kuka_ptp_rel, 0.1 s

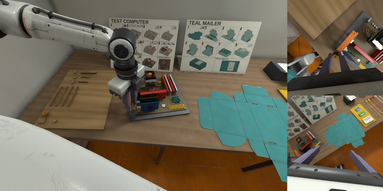R joints 120 57 -69 126 -72 107 -85, 369 -219 389, 42 3 -91, -34 -92 -19, 128. L joints 107 48 -113 119 96 -76 149, 389 195 120, 0 0 -100, 98 -17 0, 28. Torso joints 386. Base. Camera 140 31 530, 59 26 -77, 40 -92 0

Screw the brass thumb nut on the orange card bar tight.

R: PTP_REL {A1 -0.02, A2 0.08, A3 0.01, A4 0.02, A5 0.00, A6 -0.01, A7 -0.05}
L: PTP_REL {A1 -0.04, A2 -0.15, A3 0.05, A4 -0.07, A5 0.01, A6 -0.11, A7 2.30}
L: GRIP(21.7)
